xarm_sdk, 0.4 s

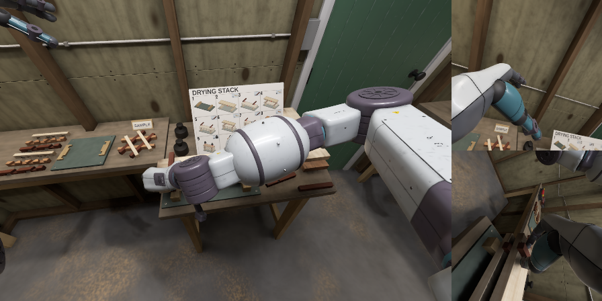R 542 148 988, 71 1 -70, 1 100 2, 13, tips 21 33 153, 23 80 154, 9 55 81. L 715 356 1381, 44 -73 -52, -90 -36 -26, 119, tips 21 14 152, 30 -130 154, 6 -130 154. Base. Camera 184 -9 1465, 68 -7 -72, -11 -99 0
right.set_servo_cartesian([541.7, 148.2, 988.2, 178.5, 45.5, 178.7])
right.set_gripper_position(95)
right.move_thumb(20.6, 33.5, 152.9)
right.move_index(23.3, 79.7, 154.5)
right.move_middle(9.0, 54.7, 81.2)
left.set_servo_cartesian([714.6, 356.5, 1381.2, -153.3, -54.4, -90.6])
left.set_gripper_position(850)
left.move_thumb(21.4, 13.5, 151.9)
left.move_index(29.9, -129.6, 153.6)
left.move_middle(5.8, -130.1, 154.5)
base.move(0.0, 0.0, 0.0)

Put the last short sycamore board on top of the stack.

right.set_servo_cartesian([548.2, 136.0, 1018.8, 178.5, 44.9, 177.2])
right.set_gripper_position(160)
right.move_thumb(21.3, 27.7, 152.9)
right.move_index(22.1, 88.9, 154.2)
right.move_middle(9.1, 54.4, 90.0)
left.set_servo_cartesian([714.8, 356.5, 1380.7, -153.3, -54.4, -90.6])
left.move_index(29.9, -129.5, 153.6)
left.move_middle(5.8, -130.0, 154.5)
